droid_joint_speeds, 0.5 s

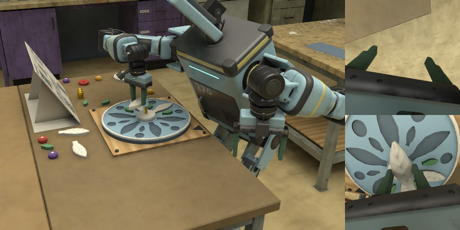R joints 121 53 -81 139 99 -96 -109, 341 -199 119, 0 -1 -100, 27 -96 1, 44. L joints 154 78 -100 98 -79 113 -115, 422 496 243, 0 0 -100, -69 72 0, 110. Torso joints 384. Base. Camera 1188 1075 835, -56 -69 -46, -78 62 1

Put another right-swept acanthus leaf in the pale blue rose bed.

[-0.09, -0.71, -0.10, -0.21, -0.19, 0.04, -0.88, 0.64, 0.00, 0.00, 0.00, 0.00, 0.00, 0.00, 0.00, 0.00, -0.001, 0.000, 0.000, 0.000]
